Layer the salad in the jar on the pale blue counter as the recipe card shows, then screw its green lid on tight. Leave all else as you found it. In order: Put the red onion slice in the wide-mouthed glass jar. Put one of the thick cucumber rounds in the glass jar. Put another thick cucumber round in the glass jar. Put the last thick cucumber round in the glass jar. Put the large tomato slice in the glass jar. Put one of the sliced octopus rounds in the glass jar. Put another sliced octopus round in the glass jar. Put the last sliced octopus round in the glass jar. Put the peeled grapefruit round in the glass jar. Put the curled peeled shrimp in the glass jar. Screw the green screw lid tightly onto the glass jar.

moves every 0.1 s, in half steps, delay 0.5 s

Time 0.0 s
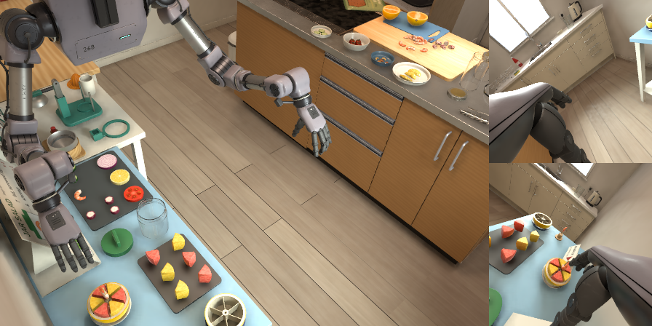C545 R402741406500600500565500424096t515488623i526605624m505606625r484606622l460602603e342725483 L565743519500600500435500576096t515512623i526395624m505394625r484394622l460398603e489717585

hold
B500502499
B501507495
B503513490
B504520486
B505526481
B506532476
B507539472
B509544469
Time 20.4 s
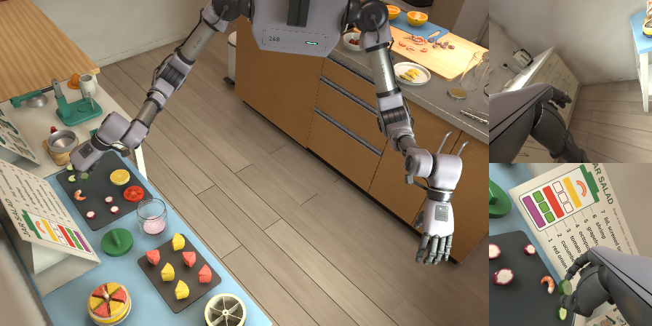C545 R381761488467592521435494425014t515527624i522567625m505545563r488542556l472539551e443717573 L636743421500600500514500599096t515512623i526395624m505394625r484394622l460398603e635717522

R588478448502520500500
R586482447500518498500
R588486448500518498500
R588490448502518500500
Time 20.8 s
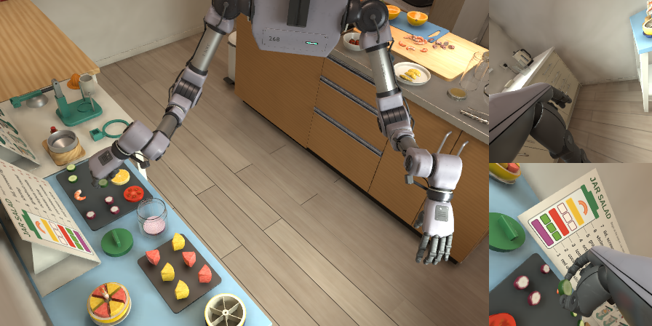C545 R403755475471592526423494437014t515527624i522567625m505545563r488542556l472539551e463724554 L636743421500600500514500599096t515512623i526395624m505394625r484394622l460398603e635717522

R588496448502518500500
R584500451500516500500
R568502461500512500500
R548502472500510500500
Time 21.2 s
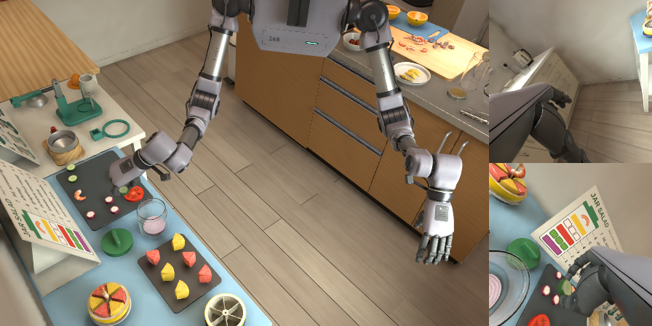C545 R421751465476592530415494447014t515527624i522567625m505545563r488542556l472539551e476723542 L636743421500600500514500599096t515512623i526395624m505394625r484394622l460398603e635717522

R522500487
hold
hold
hold
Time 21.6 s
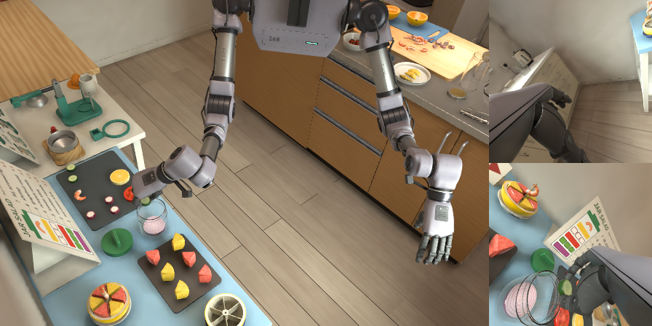C545 R440750454479592533409494458014t515527624i522567625m505545563r488542556l472539551e490717528 L636743421500600500514500599096t515512623i526395624m505394625r484394622l460398603e635717522

hold
hold
R500502500
R498502500
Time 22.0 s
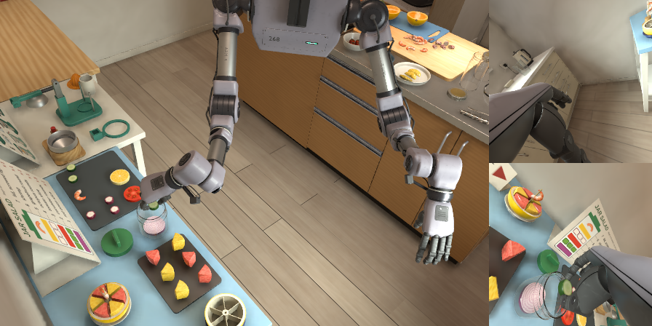C545 R444750452480592534408494461014t515527624i522567625m505545563r488542556l472539551e494714524 L636743421500600500514500599096t515512623i526395624m505394625r484394622l460398603e635717522

hold
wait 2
R499514494
R499530490
R499532492
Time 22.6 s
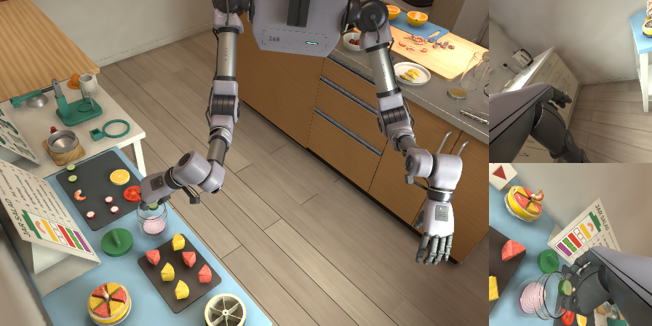C545 R444750452480592534408494461014t515527624i522567625m505545563r488542556l472539551e494714524 L636743421500600500514500599096t515512623i526395624m505394625r484394622l460398603e635717522

R499526496
R500514500
hold
R500500500
hold
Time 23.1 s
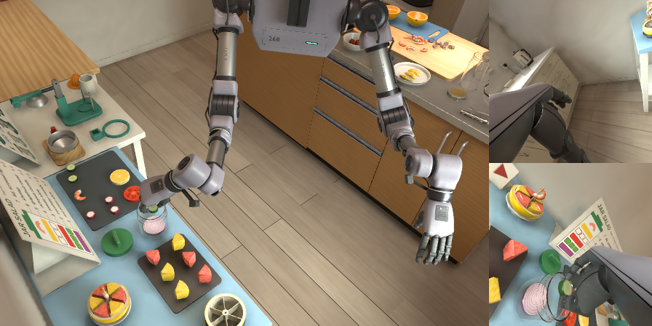C545 R444754451480592534408495461014t515527624i522567625m505545563r488542556l472539551e494714524 L636743421500600500514500599096t515512623i526395624m505394625r484394622l460398603e635717522

hold
hold
hold
R500500498
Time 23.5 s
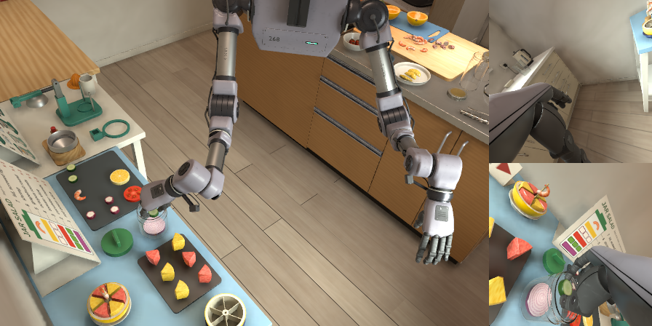C545 R444757451480592534408494461014t515527624i522567625m505545563r488542556l472539551e494714523 L636743421500600500514500599096t515512623i526395624m505394625r484394622l460398603e635717522

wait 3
Rt502505499i500494499
Rt500501500i500499500
Rt500499500i500501500
hold
Rt500499500i500501500
Rt500499500
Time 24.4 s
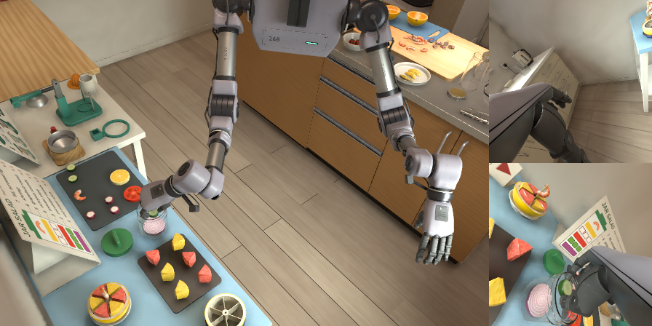C545 R444757450480592534408494461014t515527624i522567625m505545563r488542556l472539551e494713523 L636743421500600500514500599096t515512623i526395624m505394625r484394622l460398603e635717522

Rt500496500i500504500
hold
Rm500499502r500499502l500499502
Rt500498500m500499506r500499505l500499504
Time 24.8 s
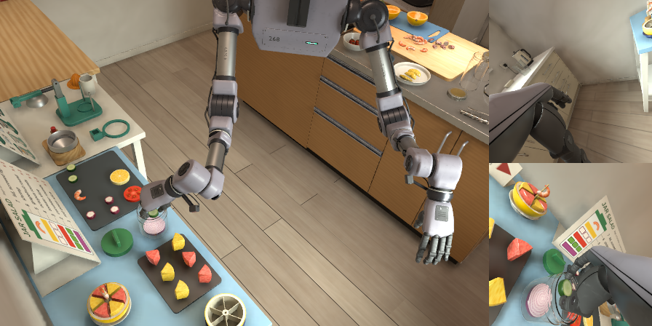C545 R444757450480592534408494461017t515525624i522569626m505545563r488542556l472539551e494713523 L636743421500600500514500599096t515512623i526395624m505394625r484394622l460398603e635717522

R500488502r500499505l500499505
R497468504m500500506r500499506l500499505
R478464515498496498500m500500506r500499505l500499504
R447476535497488495500
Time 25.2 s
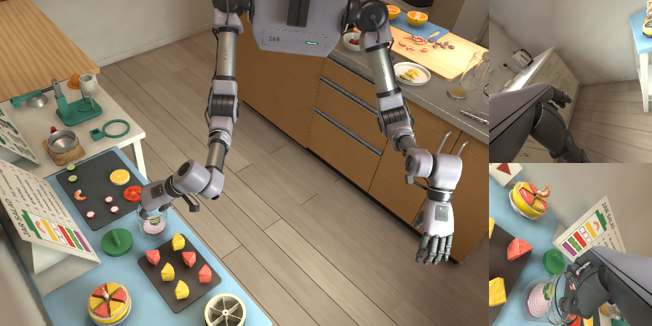C545 R444757450480592534408494461021t515522624i523572626m505545563r488542556l472539551e494713523 L636743421500600500514500599096t515512623i526395624m505394625r484394622l460398603e635717522

R424492552495484493500m500500503r500500502
R417502557495482491500r500500501l500500501
R415508557495482491500m500500501
R415512557493480493500
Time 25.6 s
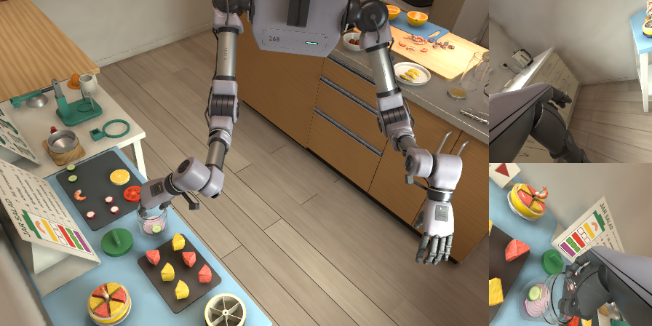C545 R443754451480592534408494461023t515520624i523573626m505544569r489541562l473538556e494714524 L636743421500600500514500599096t515512623i526395624m505394625r484394622l460398603e635717522

R415518557491480493500
R420522555493480491500
R420524553493478491500
R418526555493478491500
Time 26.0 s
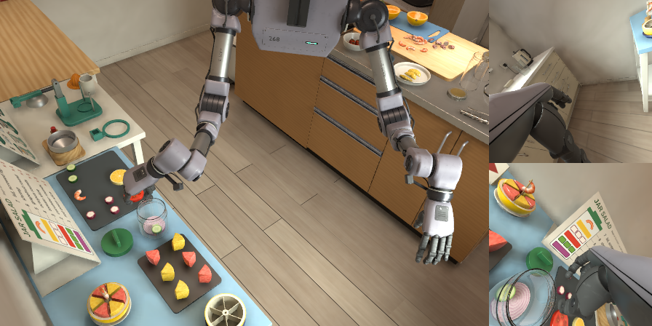C545 R429751460482594528413498451023t515520624i523573626m505544574r489540565l473537559e483721535 L636743421500600500514500599096t515512623i526395624m505394625r484394622l460398603e635717522

R418526555491480491500
R417526557491480489500
R420526555491478489500
R418528555491478491500
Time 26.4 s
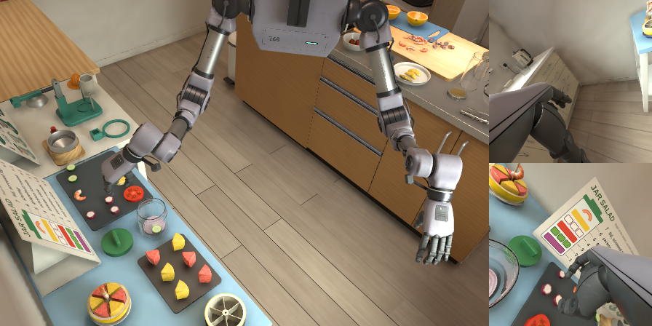C545 R408756473484597520422500437023t515520624i523573626m505544574r489540566l473537560e459724558 L636743421500600500514500599096t515512623i526395624m505394625r484394622l460398603e635717522

R416528555491480491500
R418526555491480491500
R418526555493480491500
R416526555493480491500
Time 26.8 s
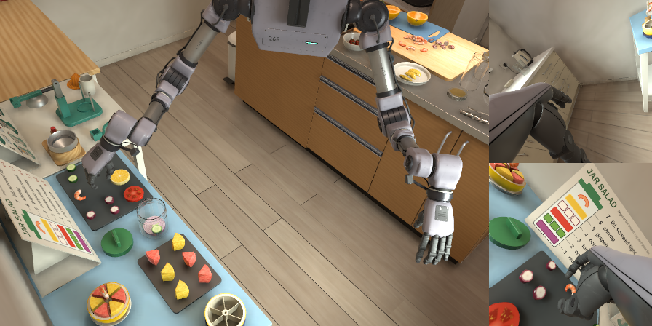C545 R392761484488598513432502427023t515520624i523573626m505544574r489540566l473537560e444718572 L636743421500600500514500599096t515512623i526395624m505394625r484394622l460398603e635717522

R427522548493482491500
R444516537495486493500
R469512520496492497500
R489506509
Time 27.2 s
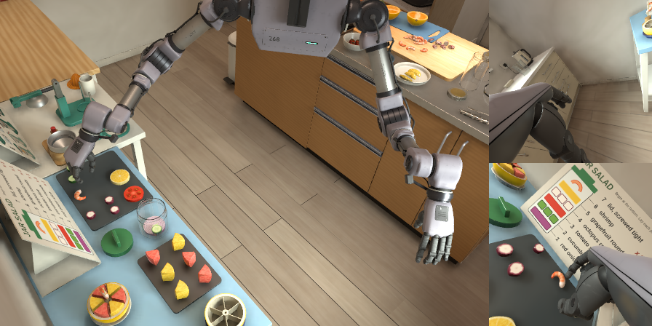C545 R375767496494600506445502416023t515520624i523573626m505544574r489540566l473537560e430705584 L636743421500600500514500599096t515512623i526395624m505394625r484394622l460398603e635717522

hold
hold
hold
R503510490t500497500i500502500
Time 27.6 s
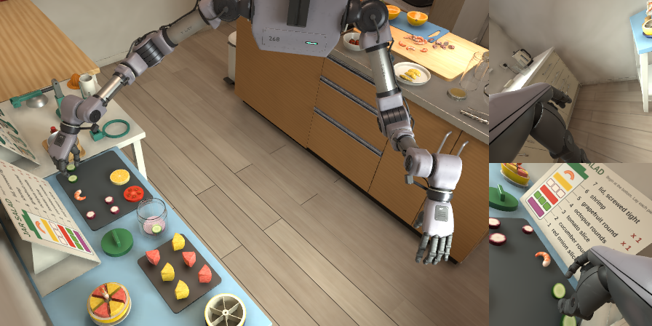C545 R358772506500600500458500409023t515520624i523573626m505544574r489540566l473537560e424697580 L636743421500600500514500599096t515512623i526395624m505394625r484394622l460398603e635717522

R506520485
R506528483
R504530488
R503528492
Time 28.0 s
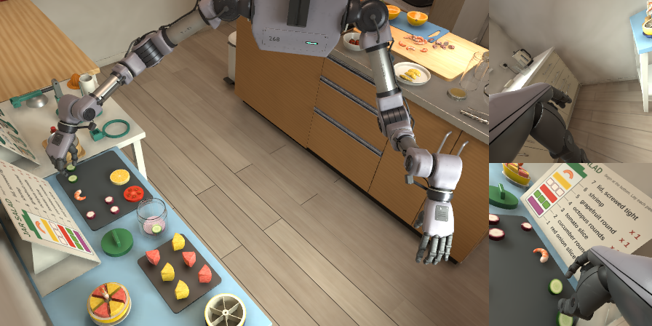C545 R358773507500600500458500409023t515520624i523573626m505544574r489540566l473537560e424697581 L636743421500600500514500599096t515512623i526395624m505394625r484394622l460398603e635717522

R500522498
R500514500
hold
hold
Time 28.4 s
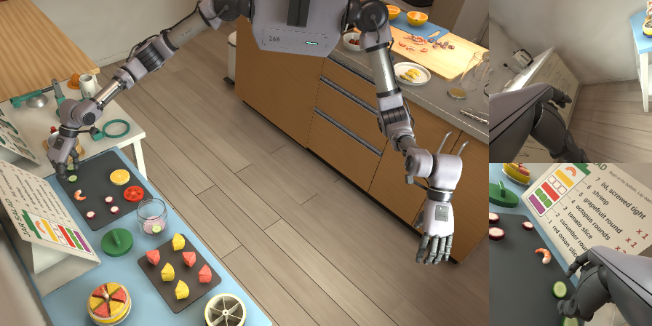C545 R359777504500600500458500409026t514518624i523575626m505544574r489540566l473537560e427701574 L636743421500600500514500599096t515512623i526395624m505394625r484394622l460398603e635717522

Rt501503500i500498500
Rt501506500i500495500
hold
Rt500505500i500495500
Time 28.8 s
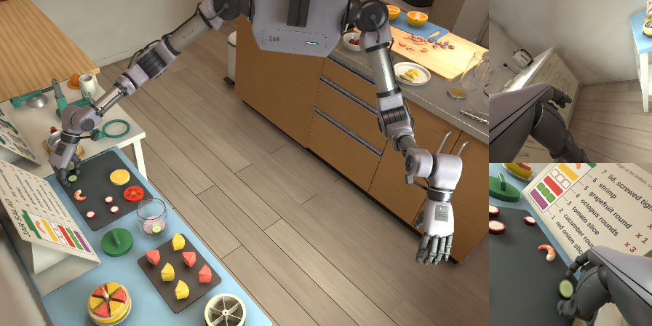C545 R359781503500600500458500409027t514518624i523575626m505544574r489540566l473537560e428702570 L636743421500600500514500599096t515512623i526395624m505394625r484394622l460398603e635717522

Rt500504500i500495500
Rt500504500i500495500
Rt500501500i500498500
Rt500505499i499495499m500500499l500500499
Rt500509498i499491497m500500497r500500497l500500498
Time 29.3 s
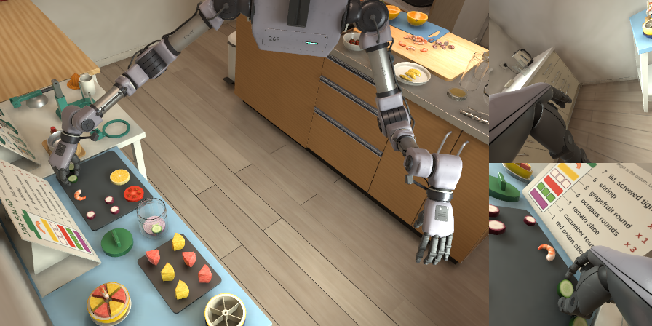C545 R359781503500600500458500409019t515523624i523570626m505544574r489540566l473537560e428702570 L636743421500600500514500599096t515512623i526395624m505394625r484394622l460398603e635717522

Rt501512497i499489496l500500497
R500496500m500500497r500500497
R500478500t502512497i499489497m500500497r500500497l500500498
R505458497m500500497l500500498
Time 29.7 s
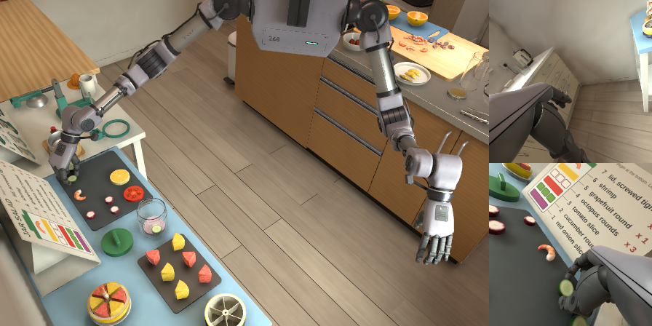C545 R359781503500600500458500409016t515524625i522568626m505544574r489540566l473537559e428702570 L636743421500600500514500599096t515512623i526395624m505394625r484394622l460398603e635717522

R525446483500496500500i499488497m500500497r500500497l500500498
R551446469500492498500t503511498m500500497r500501497l500500498
R569454457500490498500
R576464450498488500500m500500497r500501498l500501498
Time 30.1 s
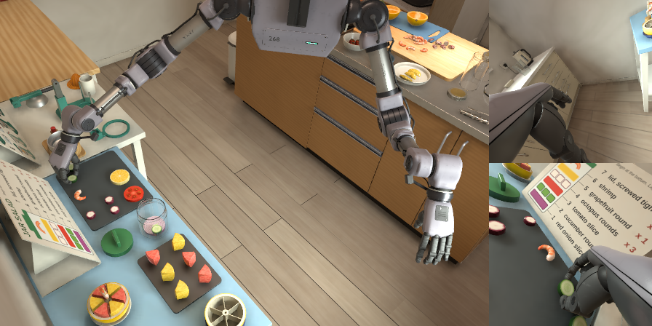C545 R359780503500600500458500409014t514526624i522566625m505544571r489540563l473537557e428702571 L636743421500600500514500599096t515512623i526395624m505394625r484394622l460398603e635717522

R580468447498486500500
R582468447500486498500m500500497r500501498l500501498
R580468447500488498500
R580470447500488500500
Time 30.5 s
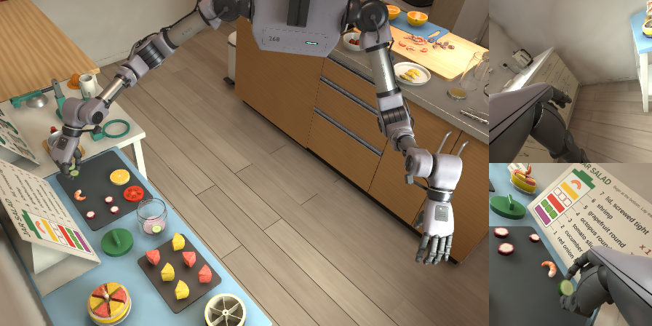C545 R369768497500600500463500407014t514526624i522566625m505544567r488541558l473537554e425699582 L636743421500600500514500599096t515512623i526395624m505394625r484394622l460398603e635717522

R580470449500488500500m500501499r500501499l500501499
R578470448500488498500
R580468445500486498500
R580470447500486500500
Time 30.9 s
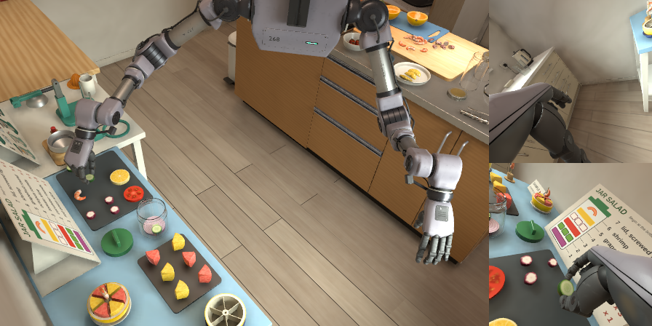C545 R384762487500600500471500404014t514526624i522566625m505544564r488542557l473538552e427701583 L636743421500600500514500599096t515512623i526395624m505394625r484394622l460398603e635717522

R582476447500488500500
R584486445500488500500
R585494443500488500500
R580500447500490500500
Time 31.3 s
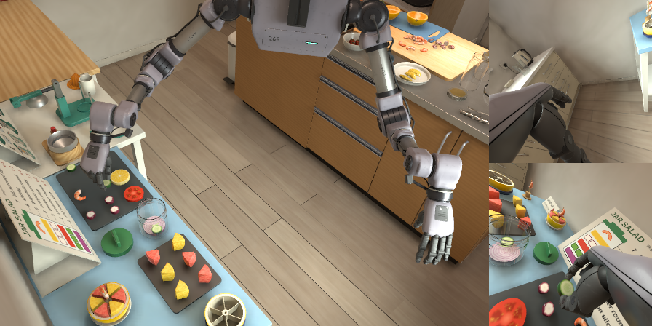C545 R402755475500600500480500402014t514526624i522566625m505545563r488543555l472539551e433708577 L636743421500600500514500599096t515512623i526395624m505394625r484394622l460398603e635717522

R562502458500492500500
R542502472500494498500
R522500485
hold
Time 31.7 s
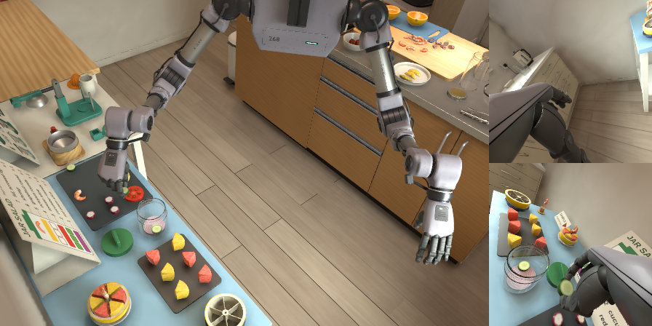C545 R423751462500600500491500400014t514526624i522566625m505545562r488543555l472539551e448718562 L636743421500600500514500599096t515512623i526395624m505394625r484394622l460398603e635717522

hold
hold
hold
hold
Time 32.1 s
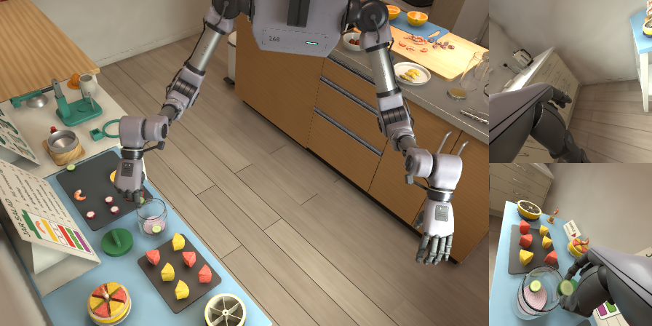C545 R433751455500600500495500400014t515526624i522566625m505545562r488543555l472539551e457721555 L636743421500600500514500599096t515512623i526395624m505394625r484394622l460398603e635717522

R500502500
R500502502
hold
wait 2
R503516496
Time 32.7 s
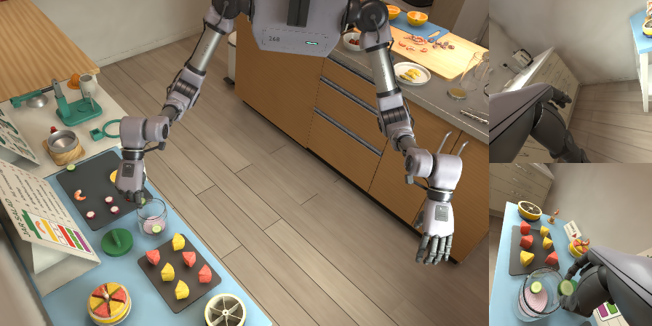C545 R433751455501600500495500400014t514526624i522566625m505545562r488543555l472539551e458722554 L636743421500600500514500599096t515512623i526395624m505394625r484394622l460398603e635717522

R505530493
R507532493t503512497i499489497l500501500
R503526496500500502500
R500514500
hold
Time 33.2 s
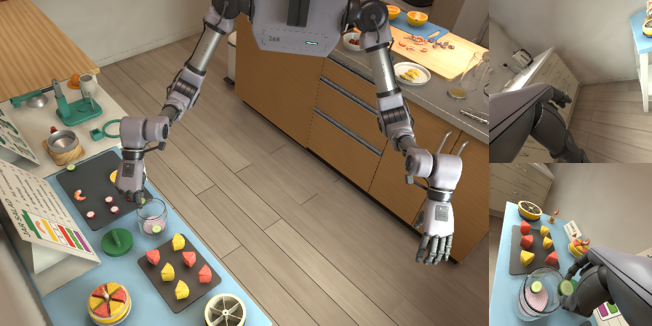C545 R433751455501600500495500400014t514526624i522566625m505545562r488543555l472539551e457722554 L636743421500600500514500599096t515512623i526395624m505394625r484394622l460398603e635717522

R500500500
hold
hold
hold
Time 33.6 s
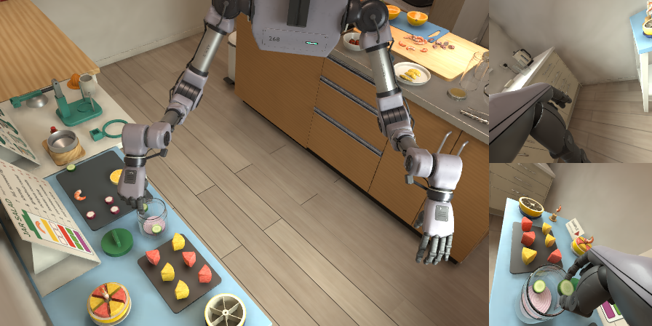C545 R434758454500600500495500400014t515526624i522566625m505545562r488543555l472540551e461723553 L636743421500600500514500599096t515512623i526395624m505394625r484394622l460398603e635717522

Rt501506499i499494499
Rt500499500i500499500
Ri500501500
hold
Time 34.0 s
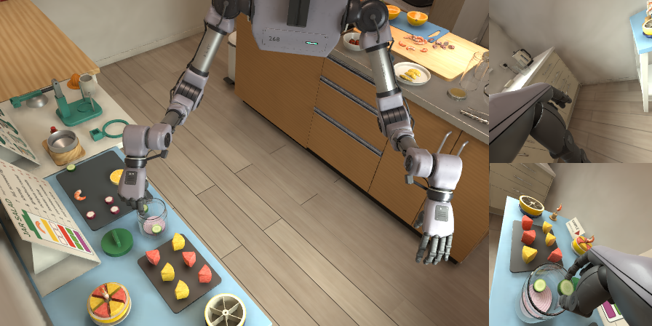C545 R434758454500600500495500400014t515526624i522566625m505545562r488543555l472540551e461723554 L636743421500600500514500599096t515512623i526395624m505394625r484394622l460398603e635717522

Rt501500500i500501500
Rt500499500i500501500
Rt500496500i500504500
Rt500495500
Rt500497500m500499502r500499502l500499502
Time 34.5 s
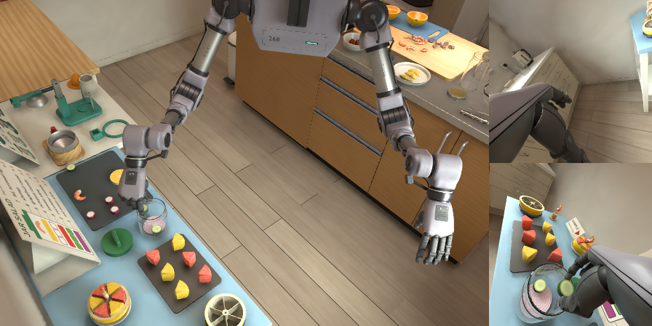C545 R434758454500600500495500400017t515524624i522568626m505545562r488543555l472540551e461723554 L636743421500600500514500599096t515512623i526395624m505394625r484394622l460398603e635717522

Ri500502500m500499503
Rr500499502
Ri500502500
R498488502
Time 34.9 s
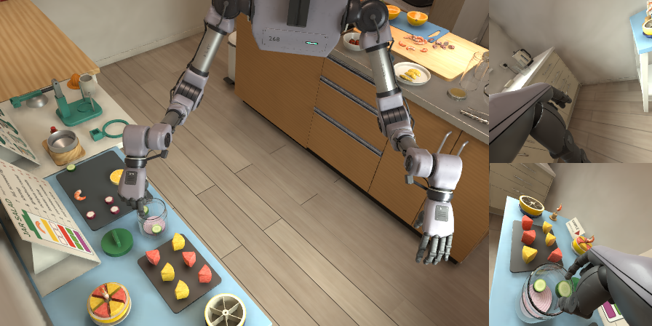C545 R434758454500600500495500400020t515522624i523570626m505545562r488543555l472540551e461723554 L636743421500600500514500599096t515512623i526395624m505394625r484394622l460398603e635717522

R495464503
R475460519m500500503r500499503l500499502
R446476543500504502500m500500506r500499505l500499504
R422494564501506504500m500500506r500499506l500499505
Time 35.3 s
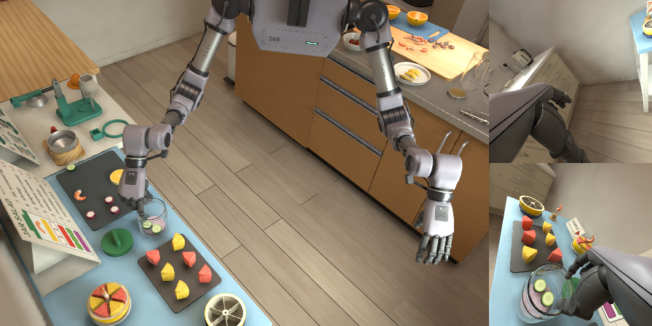C545 R434758454500600500495500400022t515520624i523571625m505544565r488542557l472539553e461723554 L636743421500600500514500599096t515512623i526395624m505394625r484394622l460398603e635717522

R416504569501506504500m500500505r500500505l500499504
R416510567499506504500m500500503
R418516567499506504500m500500502r500500502
R416520569499506506500l500500501
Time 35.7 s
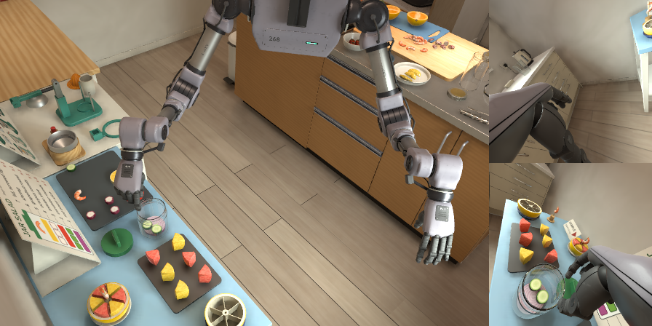C545 R430752457499600500494500400023t515520624i523573626m505544567r488541559l473539554e457722555 L636743420500600500514500599096t515512623i526395624m505394625r484394622l460398603e635717522

R416522567499506506500m500500501
R416524567499506504500
R418524565499506504500
R418524565501506506500
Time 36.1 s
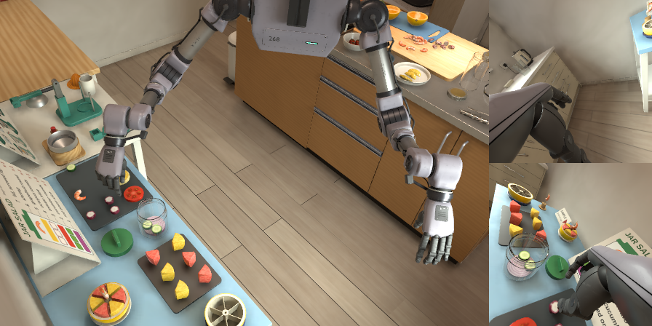C545 R411753472496600500490500401023t515520624i523573626m505543573r489541565l473538559e440715571 L636743421500600500514500599096t515512623i526395624m505394625r484394622l460398603e635717522

R418524567501506506500
R416524569499506506500
R416524567499506506500
R416524565501508506500
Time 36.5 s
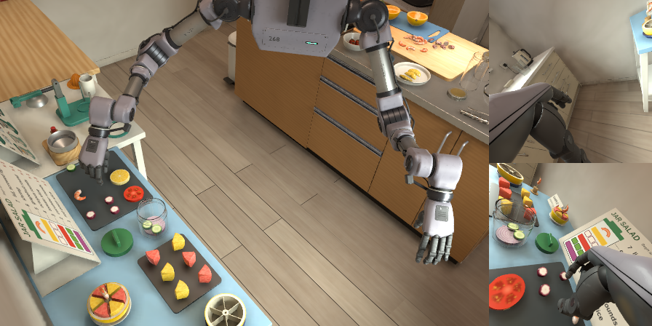C545 R393758487492600500485499401023t515520624i523573626m505543574r489540566l473538559e428702586 L636743421500600500514500599096t515512623i526395624m505394625r484394622l460398603e635717522

R418524563501508506500
R427522559501506506500
R447514545499504504500
R466508528
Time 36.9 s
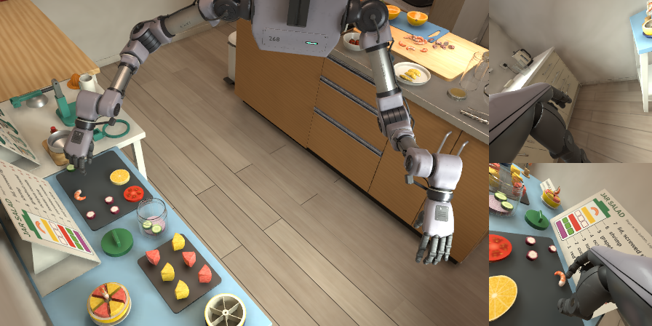C545 R374763502488599501481498402023t515520624i523573626m505543574r489540566l473538559e421691593 L636743421500600500514500599096t515512623i526395624m505394625r484394622l460398603e635717522

R484504512502502502500
hold
hold
hold
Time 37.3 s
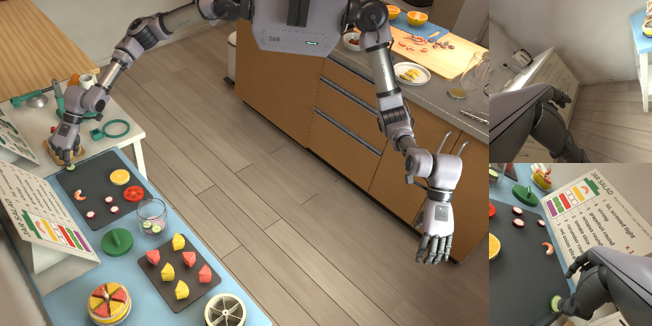C545 R357768515484599502476498403023t515520624i523573626m505543574r489540566l473538559e419687593 L636743421500600500514500599096t515512623i526395624m505394625r484394622l460398603e635717522

R498516498t500498500i500502500
R499534496
R501544496t500498500
R498544498
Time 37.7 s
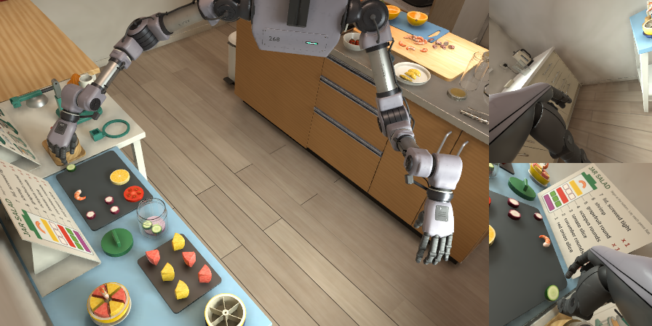C545 R354769518483599502475498403023t515520624i523573626m505543574r489540566l473538559e419687593 L636743421500600500514500599096t515512623i526395624m505394625r484394622l460398603e635717522

R496538499
R498528500
R498516500
hold
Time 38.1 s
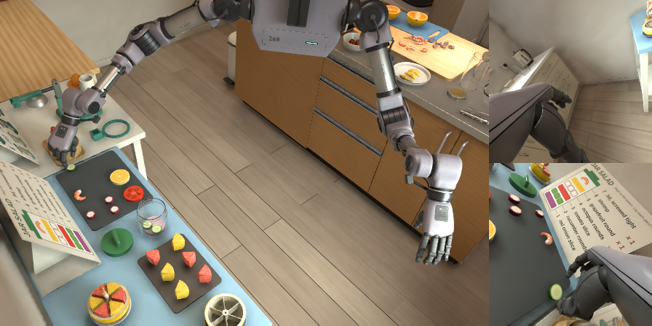C545 R354775517483599502475498403025t515519624i523575626m505543574r489540566l473538559e422694589 L636743421500600500514500599096t515512623i526395624m505394625r484394622l460398603e635717522

hold
Ri500501500
Rt500503500i500499500
Rt500506500i500495500
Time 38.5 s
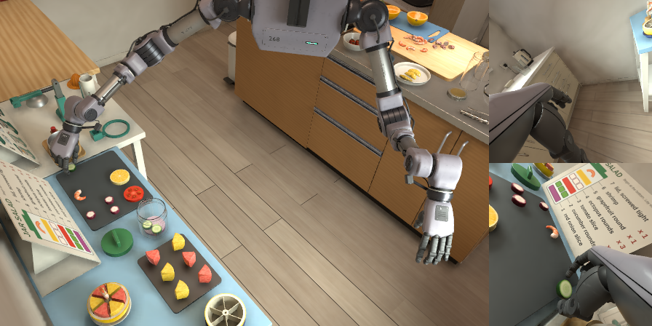C545 R354781517483599502475498403026t515518624i523574626m505543574r489540566l473538559e425698583 L636743421500600500514500599096t515512623i526395624m505394625r484394622l460398603e635717522

hold
Rt500505500
Rt500504500i500495500
Rt500504500i500495500
Rt500504500
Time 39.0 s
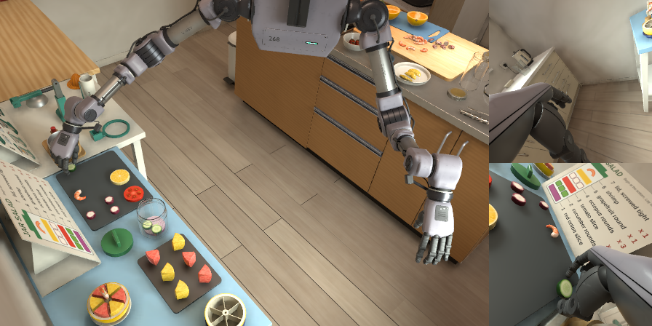C545 R353781517483598502475498403023t515521625i523574626m505543574r489540566l473538559e425699583 L636743421500600500514500599096t515512623i526395624m505394625r484394622l460398603e635717522

Rt500503499i500497499
Rt501507498i500493498m500500498r500500499l500500499
Rt501511497i499489497m500500497r500500497l500500497
R502498500i499489497m500500497
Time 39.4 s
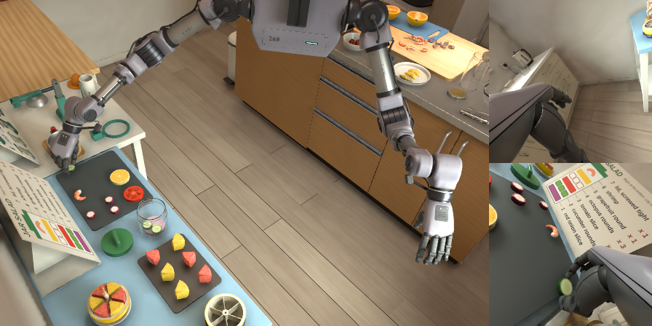C545 R353781517483598502475498403016t515525625i523570626m505543574r489540566l473538559e425699583 L636743421500600500514500599096t515512623i526395624m505394625r484394622l460398603e635717522

R502478500i499488497m500500497r500500497
R505456495500496500500m500500497r500500497l500500498
R527444480500488500500t502511497m500500497l500500498
R556446463500478500500i499490497m500500497r500500497l500500498
